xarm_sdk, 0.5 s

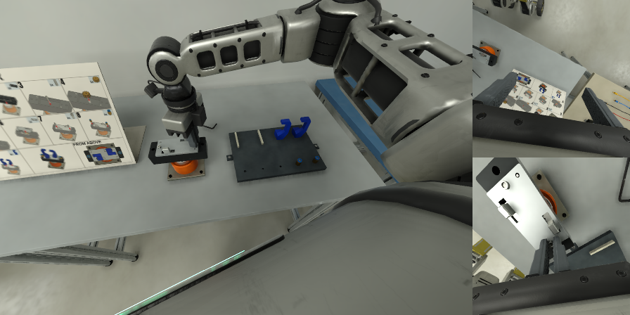R 427 -35 121, 0 0 -100, 80 -59 0, 9. L 325 393 495, 0 0 -100, 0 100 0, 110. Base. Head -23 54. Camera 107 -28 457, 54 -23 -81, -39 -92 0
right.set_servo_cartesian([427.4, -35.1, 121.0, -179.9, 0.0, 53.6])
right.set_gripper_position(67)
left.set_servo_cartesian([324.6, 392.5, 494.6, -180.0, 0.0, 179.9])
left.set_gripper_position(850)
base.move(0.0, 0.0, 0.0)
head.move(-23.0, 54.4)

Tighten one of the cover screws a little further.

right.set_servo_cartesian([427.9, -35.3, 121.0, -179.8, 0.0, -11.4])
right.set_gripper_position(0)
head.move(-22.8, 54.3)
